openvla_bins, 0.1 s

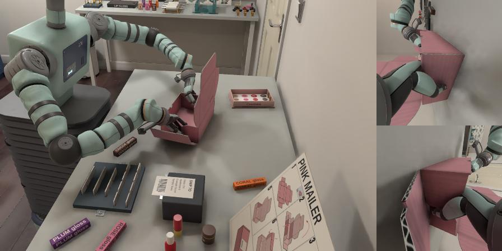R -14 35 1196, 64 73 23, 27 -50 82, 0, tips 14 35 104, 18 45 105, 2 43 105. L 41 -93 1367, 56 79 25, 28 -46 84, 4, tips 14 -34 102, 17 -50 104, 3 -51 104. Base. Camera 726, 1 -83 -56

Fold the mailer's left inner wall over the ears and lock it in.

128 128 128 132 125 133 0 127 126 130 129 130 130 128 128 128 128 132 130 138 131 124 1 128 129 130 128 127 129 128 127 128 128 128 128
